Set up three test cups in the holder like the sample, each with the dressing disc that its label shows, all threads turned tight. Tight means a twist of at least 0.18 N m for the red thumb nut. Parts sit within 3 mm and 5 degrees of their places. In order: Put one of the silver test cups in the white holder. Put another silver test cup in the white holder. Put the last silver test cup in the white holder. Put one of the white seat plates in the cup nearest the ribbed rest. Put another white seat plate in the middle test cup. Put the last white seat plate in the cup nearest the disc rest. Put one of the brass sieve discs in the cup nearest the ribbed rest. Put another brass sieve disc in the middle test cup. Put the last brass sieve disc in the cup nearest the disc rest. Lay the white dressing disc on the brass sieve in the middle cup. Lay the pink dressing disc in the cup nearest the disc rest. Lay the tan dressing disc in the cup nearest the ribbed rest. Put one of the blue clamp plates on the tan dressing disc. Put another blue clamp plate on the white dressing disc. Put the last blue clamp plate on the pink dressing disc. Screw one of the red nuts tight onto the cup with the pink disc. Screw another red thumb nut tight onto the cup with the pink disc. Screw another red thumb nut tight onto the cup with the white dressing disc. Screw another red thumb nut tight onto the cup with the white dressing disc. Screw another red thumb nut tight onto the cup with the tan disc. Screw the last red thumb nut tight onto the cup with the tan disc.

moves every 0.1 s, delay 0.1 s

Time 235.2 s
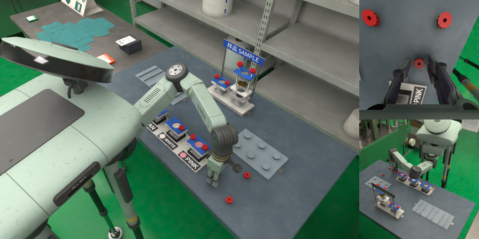C546 R533720377500600500439500421042e497663460

hold
hold
R500500500500500500474
hold
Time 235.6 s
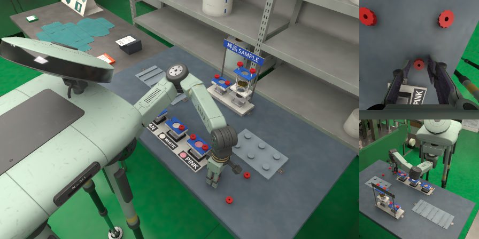C546 R533721377500600500439500421042e497664460

hold
hold
hold
hold
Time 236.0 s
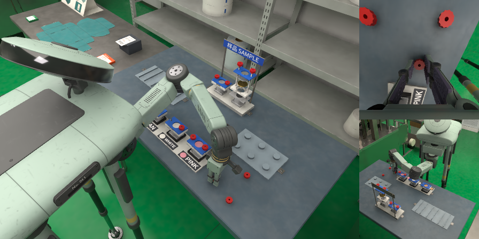C546 R533721377500600500439500421024e497664460

hold
hold
hold
hold
R500493500
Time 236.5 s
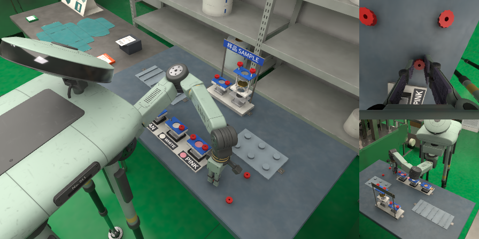C546 R533721377500600500439500421024e497664460

R500485501500499500500
R498472504500495500500
R494463508500489500500
R488458516501478500500
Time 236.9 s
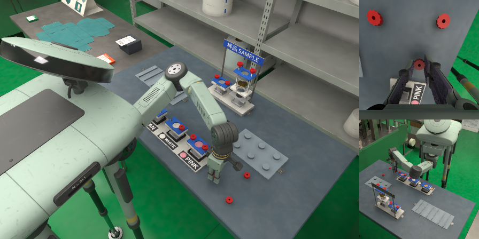C546 R533715378500600500441500419024e496661460

R483459524501467501500
R479466529500460501500e466488518
R477473532500456500500e463495521
R476481534500454500500e455490519
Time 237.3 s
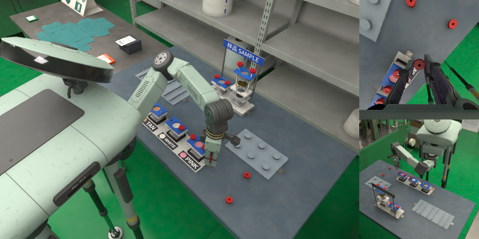C546 R526698387500600500481500402024e483651465

R475485534500453501500e455492517
R476489533500453501500e457499516
R476493534500453501500e452496513
R476495535500453501500e445490508
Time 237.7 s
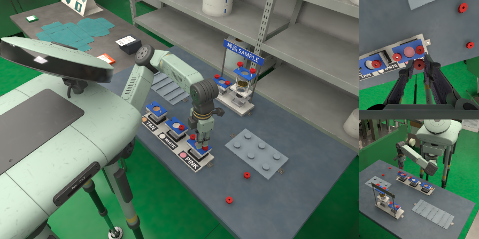C546 R516690401501600500547499412024e464649473

R476496533500454501500e449497507
R476499534500453501500e452505507
R476501534500454501500e450502502
R475502534500453501500e443495495
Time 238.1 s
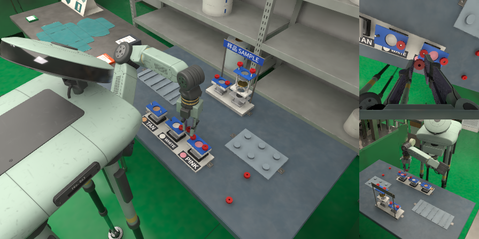C546 R506689415501600499592499462024e442648477

R475504533501454501500e443493489
R476507534501454500500e444494485
R478509532500456500500e449496483
R480511528500461500500e457497483
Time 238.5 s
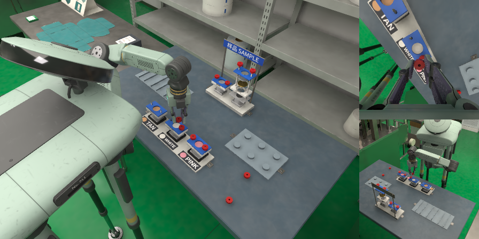C546 R495691430500600500596500529024e418647473

R483513523500468500500e467498484
R490513514501480501500e480499491
R495512507501490500500e491500495
R498507502500496500500
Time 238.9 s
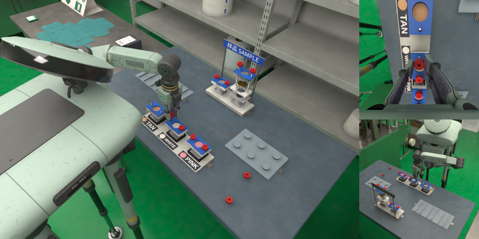C546 R488696439500600500572500569024e403646467

R499502501500499500500
hold
hold
hold
R501500500
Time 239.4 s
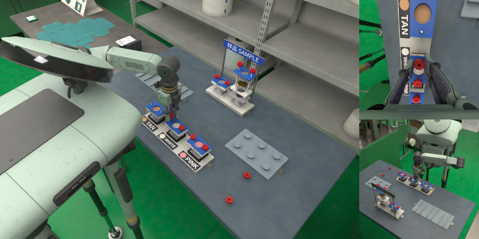C546 R488698440500600500570500572024e402646467

R501501500
R501503500
R500504500
R500504500
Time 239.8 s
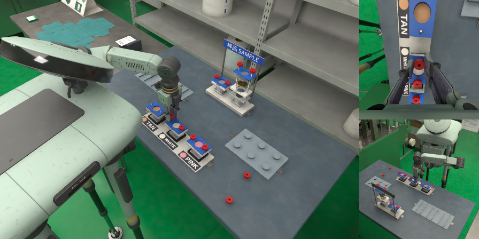C546 R488698440500600500570500572024e402646467

R500505500
R500506500
R500504500
R500503500
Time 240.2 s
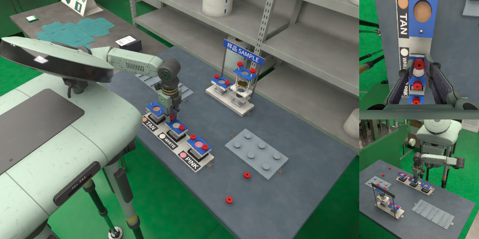C546 R488700440500600500570500572024e402647467

R500503500
hold
hold
R500501500500522500500
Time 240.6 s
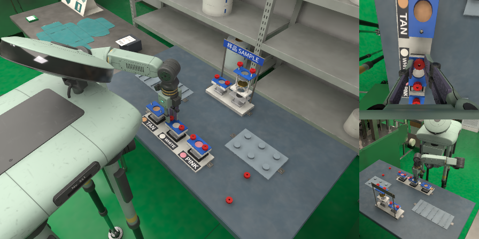C546 R488701440500600500570500572024e402647467

R500501500500545500500e512532522
R500501500500554500500
R501501500500554500500
R501501500500555500500e510520512
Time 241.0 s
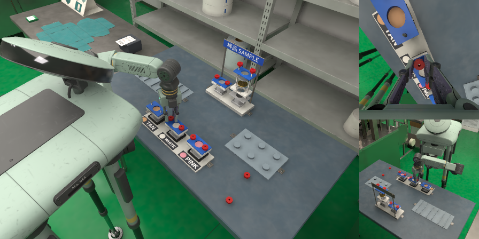C546 R488701440500600500598500518024e406657474

R501501500500554500500e502505503
R500501501500554500500e498497498
R500501501500555500500e499499499
R501501501500554500500e502502501
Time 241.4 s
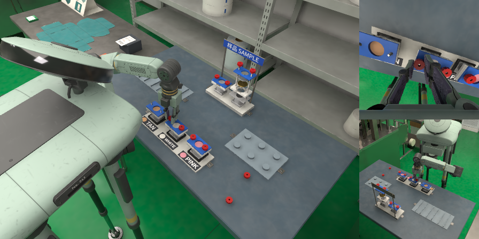C546 R488701440500600500581500442024e408661477

R501501500500554500500e501500500
R501501500500555500500e500499500
R501501500500554500500e500499500
R501501500500555500500e500499500
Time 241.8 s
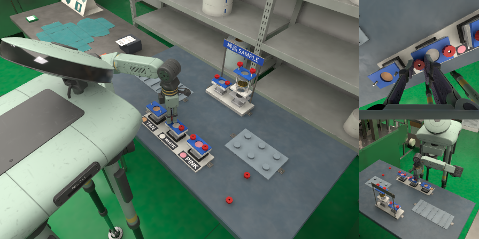C546 R488701440500600500515500401024e408661477

R501501500500554500500e502503502
R501501500500555500500e501501501
R501501500500554500500e500500500
R501501500500555500500e499499500
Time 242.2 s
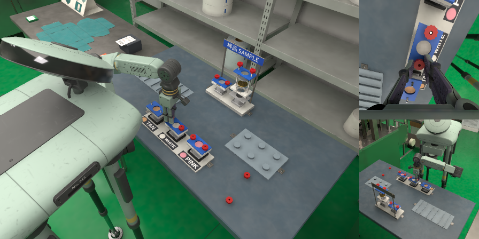C546 R488701440500600500440500420024e408662477

R500501500500555500500e500500500
R500501500500554500500e501503502
R500501499500555500500e500500500
R500501499500554500500e500500500
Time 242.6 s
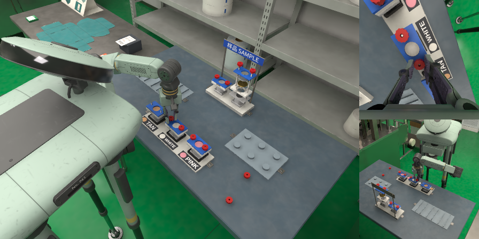C546 R488701440500600500401500488024e409662477

R500501499500555500500e499499499
R500501500500555500500e500500500
R500501500500554500500e498498499
R500501500500555500500e500500500
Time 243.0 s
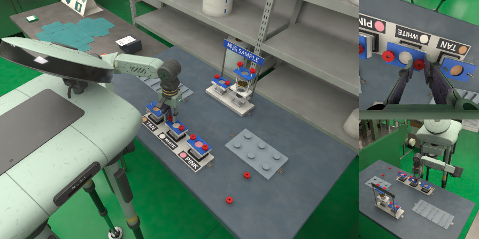C546 R488701440500600500422500563024e408662477

R500501500500555500500e501503501
R500501500500556500500e505512506
R500501500500552500500e505510505
R500501500500533500500
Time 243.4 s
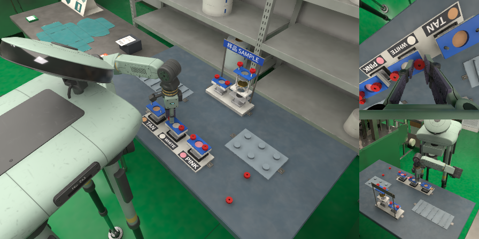C546 R488701440500600500491500600024e409663478

hold
hold
R500501500500500500500
R500501500500496500510
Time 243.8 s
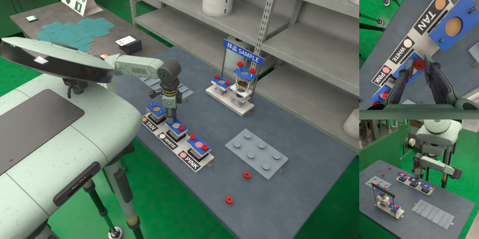C546 R488701440500600500510500599024e410665479

R500501500500477500500e491483491
R500501500500457500500
R500499500500446500500
R500499500500445500500e489476485
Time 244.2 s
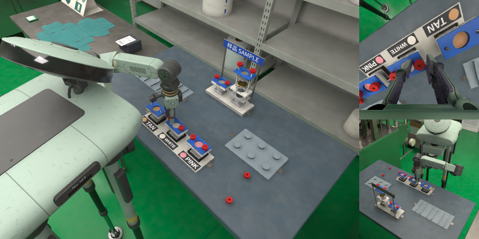C546 R488702440500600500469500595034e407659475

R500500500500446500500e495490493
R500500500500444499500e496495496
R500500500500444499500e498499499
R500500500500444500500e499499500
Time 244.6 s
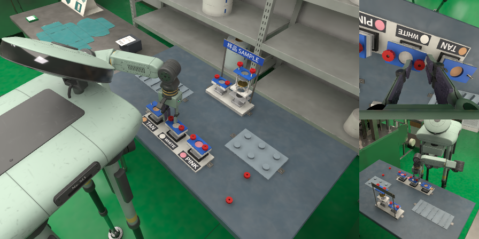C546 R488701440500600500410500543034e404652471

R500501501500445500500e501501500
R500500501500445500500e501504502
R500499500500445500500e500502501
R500500500500446500500e501502501
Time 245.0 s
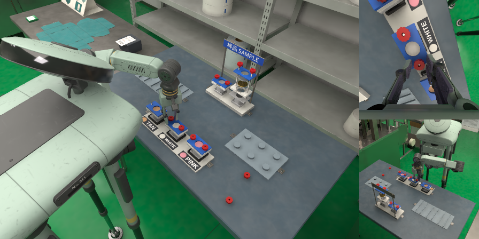C546 R488702440500600500407500464034e404653471

R500500500500446500500e499499500
R500500500500446500500e498497498
R500500500500445500500e499498498
R500500500500445500500e500502501
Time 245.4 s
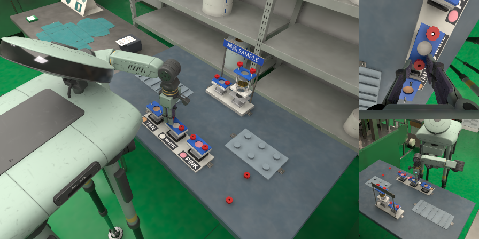C546 R488702440500600500462500407034e404652471

R500500500500445500500e500501501
R500500500500446500500e501503502
R500500500500445500500e499500500
R500500500500446500500e498496497
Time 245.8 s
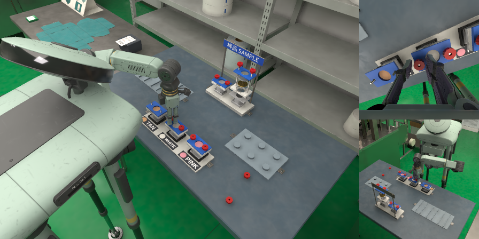C546 R488701440500600500541500409034e404653471

R499500500500446500500e499498498
R499500500500445500500e501502501
R500500500500445500500e501501501
R500500499500444500500e502503502
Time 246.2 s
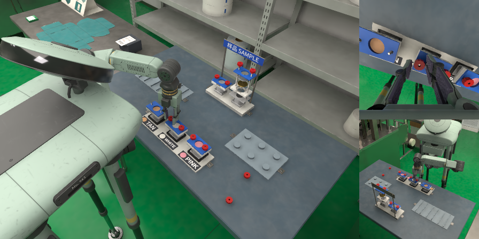C546 R488701440500600500594500467034e403652471

R500500499500445500500e500499499
R500500500500450500500e500497498
R500500500500468500500
R500500500500488500500e500499499
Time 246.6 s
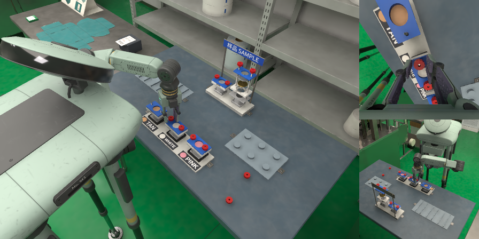C546 R488701440500600500592500540034e403652470

hold
R500500500500500500482
hold
hold
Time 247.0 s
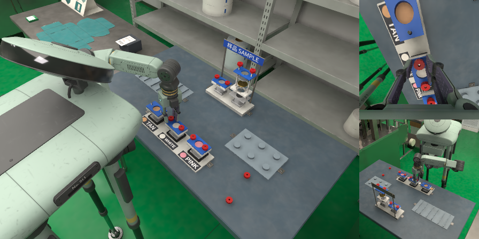C546 R488701440500600500590500545030e403651470

hold
hold
hold
R500500500500504500500
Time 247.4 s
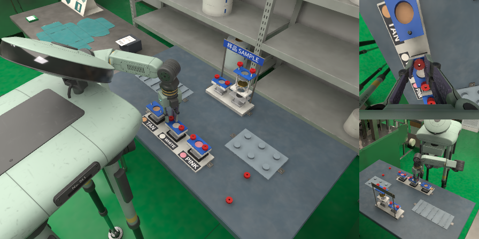C546 R488701440500600500590500544024e403651470

R500500500500523500500
R500500500500544500500
R500500501500554500500e513528517
R500500501500557500500e510519511
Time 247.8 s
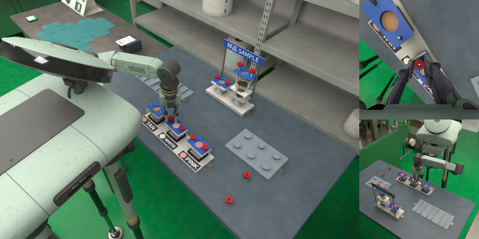C546 R488701440500600500600500503024e406657474

R501500500500558500500e503504503
R501500500500558500500e501499500
R501500500500557500500e500499500
R500500500500556500500e501502501
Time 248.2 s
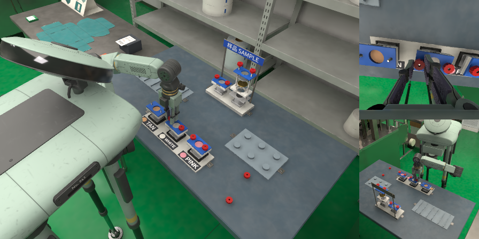C546 R488701440500600500569500428024e408661477

R500500500500557500500e499500500
R501500500500558499500e500503501
R501500500500558500500e500499500
R501500500500558500500e500499500
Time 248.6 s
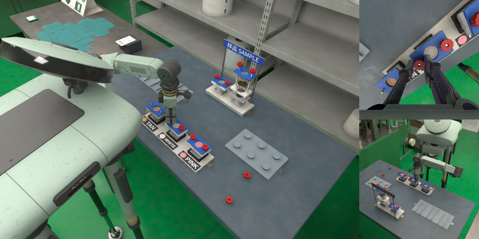C546 R488701440500600500493500400024e408662477

R501500500500557500500e499499500
R500500500500557500500e499498499
R500500500500556500500e499500500
R500500500500557500500e502504502
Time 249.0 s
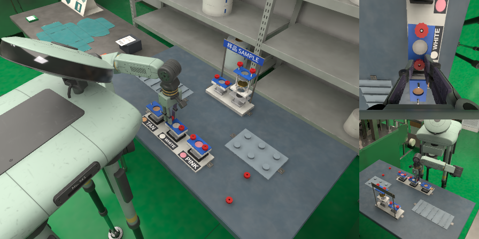C546 R488702440500600500421500438024e408661477

R500500500500557500500e501502501
R500500500500557500500e500501500
R500500499500556500500e500499500
R500500499500556500500e499497499
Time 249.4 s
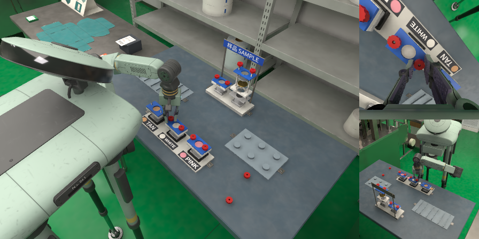C546 R488702440500600500402500518024e408662477

R500500500500557500500e499498499
R500500500500557500500e501503501
R500500500500556500500e501502501
R500500500500557500500e501502501
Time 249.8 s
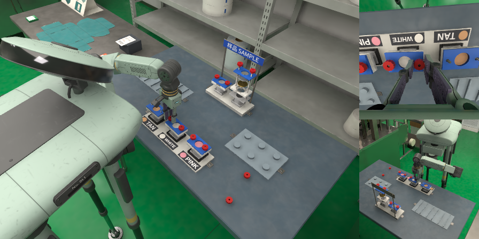C546 R488702440500600500447500585024e409662477

R500500500500556500500e508514507
R500500500500553500500
R500500500500535500500
R500500500500513500500
